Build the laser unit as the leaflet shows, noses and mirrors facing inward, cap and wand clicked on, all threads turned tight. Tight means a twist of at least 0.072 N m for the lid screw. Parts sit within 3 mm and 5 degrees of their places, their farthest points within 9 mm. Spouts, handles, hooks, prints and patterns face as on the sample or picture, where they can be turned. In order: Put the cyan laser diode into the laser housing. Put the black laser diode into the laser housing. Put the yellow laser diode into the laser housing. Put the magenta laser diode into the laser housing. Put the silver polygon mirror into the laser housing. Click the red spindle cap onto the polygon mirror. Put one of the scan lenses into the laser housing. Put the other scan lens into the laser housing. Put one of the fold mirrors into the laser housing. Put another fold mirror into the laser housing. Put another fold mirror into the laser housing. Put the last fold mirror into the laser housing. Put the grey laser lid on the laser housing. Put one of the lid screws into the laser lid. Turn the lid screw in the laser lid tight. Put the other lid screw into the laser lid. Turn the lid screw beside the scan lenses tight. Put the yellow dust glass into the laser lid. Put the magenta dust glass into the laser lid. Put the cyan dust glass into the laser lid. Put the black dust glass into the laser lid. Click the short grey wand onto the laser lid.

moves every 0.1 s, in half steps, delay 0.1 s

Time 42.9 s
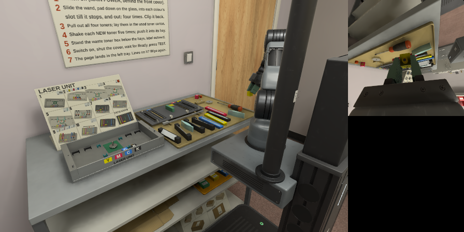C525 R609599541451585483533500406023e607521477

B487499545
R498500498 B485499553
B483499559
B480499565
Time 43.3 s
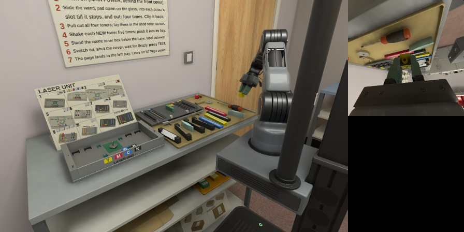C525 R593599536454585475547500412023e601521473

R500498500 B478499572
B478498576
B478498579
B477498580
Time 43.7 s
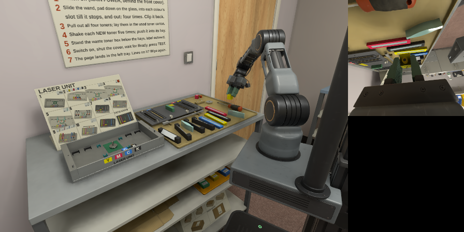C525 R571599525461585465566500425023e594521466

B476498578
B477498577
B477498576
B479498572
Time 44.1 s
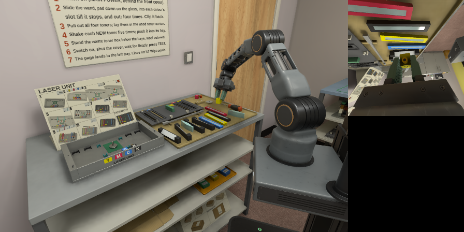C525 R552599508471585457582500443023e588521456

B481499565
B483499558
B484499552
B487499545
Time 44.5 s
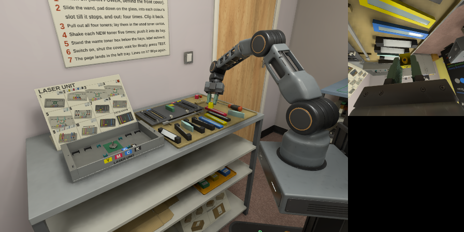C525 R541599493479585453591500459023e586521448

B490499535
R500500502 B493499526
R502500502 B495499515
B498499506
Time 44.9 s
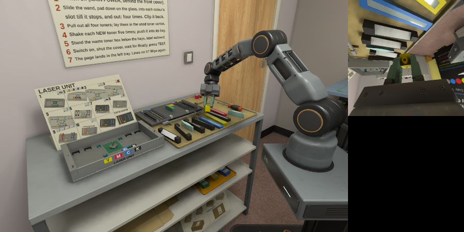C525 R537599485483585451594500467023e585521444

hold
hold
R500500500
hold
hold
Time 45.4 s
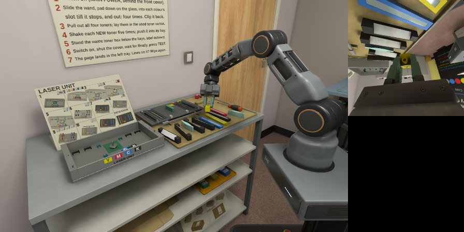C525 R537599485483585451594500467023e585521444

B501500501
B506500506
B515500516
B526501529
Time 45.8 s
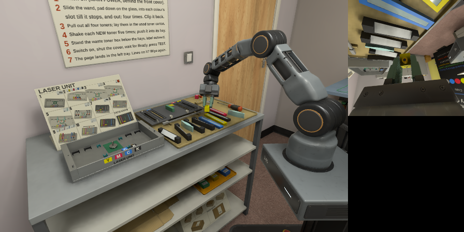C525 R533599485483585451595500468023e582521444

R496500498 B536502542
B545502551
R498500498 B552503557
B558504563
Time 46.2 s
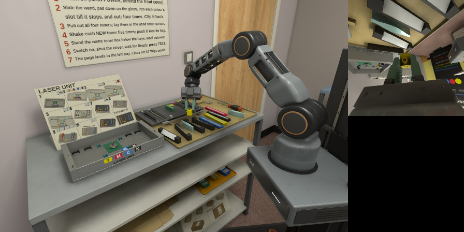C525 R503599470490585449598500481023e557521436

R498500498 B562505568
B566505569
B567505569
B568505569
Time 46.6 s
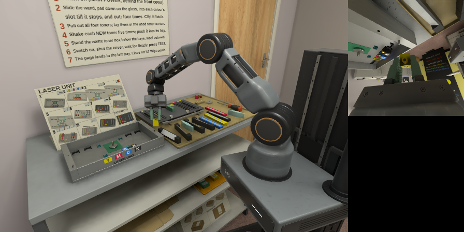C525 R462599440501585448600500502023e522521419

B565505567
B562505561
B556504554
B549503546
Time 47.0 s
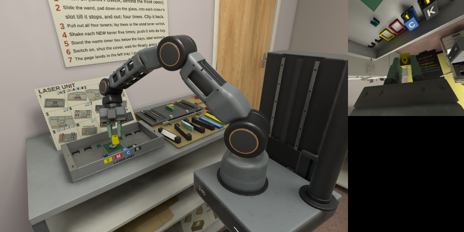C525 R429599405511586449598500521023e493521395

B541503539
R502500502 B532502531
B522502519
B511501508
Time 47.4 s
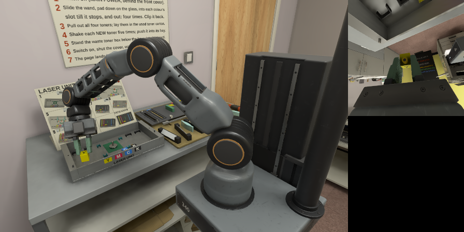C525 R415599384516586451595500531023e479521381

R502498504
hold
hold
hold
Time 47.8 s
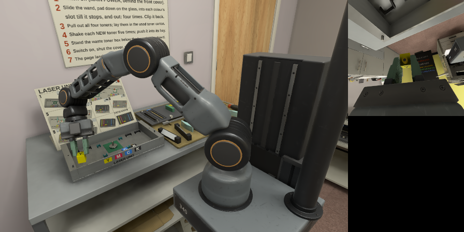C525 R415599384516585451595500531023e478521381

hold
hold
hold
hold
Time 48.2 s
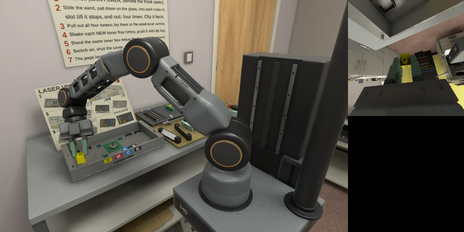C525 R415599384516585451595500531023e478521381

hold
R494504512500498500500 B500500500
R486508526500494500500
R479518548500486500500
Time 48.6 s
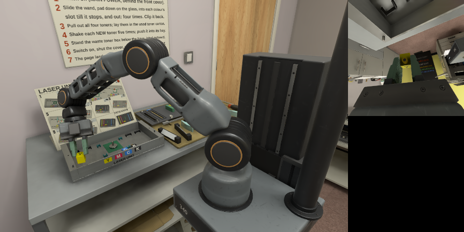C525 R413600386517585451594500533023e477523382

R481526568500480500500
R499534578500476500500
R523538578502474502500
R545540565502476502500
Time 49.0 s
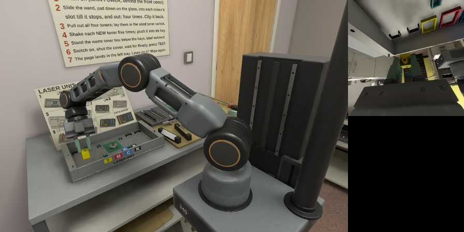C525 R413607402525586455587500549023e471534390

R555538547502480500500
R546536527502486500500
R530530514500492500500
R514520506500496500500
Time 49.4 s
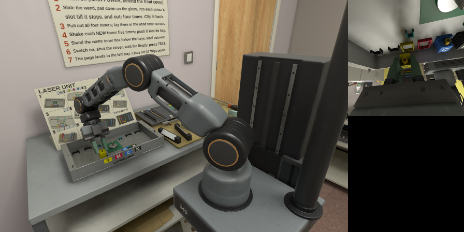C525 R423615409529586458581500558023e473533393

R504510502
hold
hold
hold
R500504500
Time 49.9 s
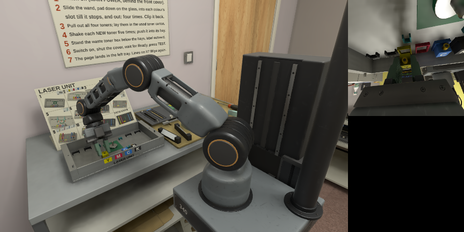C525 R423616410530586459581500559023e473534393

R500510500
R500516500
R500518500
R500514500
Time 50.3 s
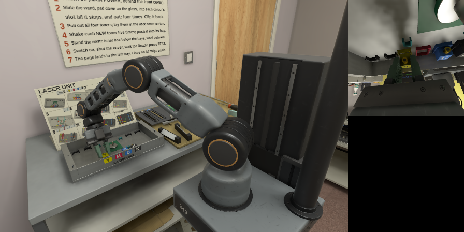C525 R423619410530586459581500559023e473535394

R498508500
R500504500
hold
hold
R500502500500500500510
R500502500500500500506
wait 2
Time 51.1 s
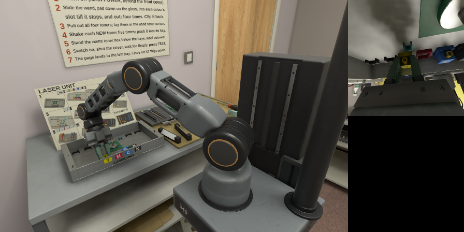C525 R423620410530586459581500559023e472536394

R500500500
hold
hold
hold
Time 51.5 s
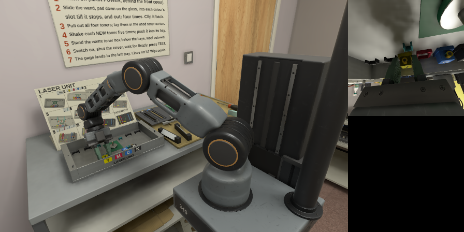C525 R423620410530586459581500559029e472536394

R496484498
R488466494500502500500
R466454483502506500500
R445452467502510500500
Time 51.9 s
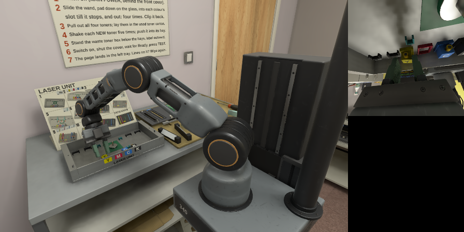C525 R420614408529586459582500557029e472535392

R441456441502514502500
R453458423504518502500
R485460412504518502500
R513468414502516502500
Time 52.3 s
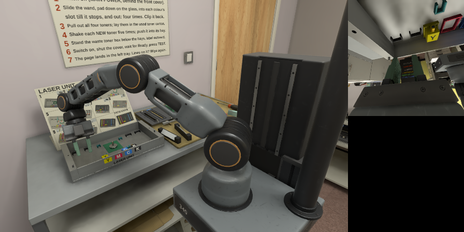C525 R411605393523588458588499547029e472530384

R523476436500512500500
R519486462500506500500
R510496484
hold
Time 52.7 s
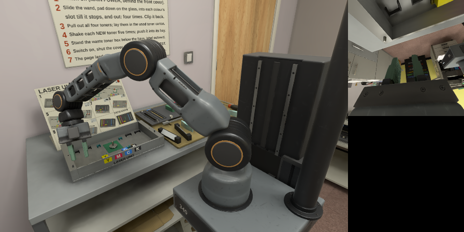C525 R415601383520588457591500542029e477522379

hold
hold
hold
hold
B496500497
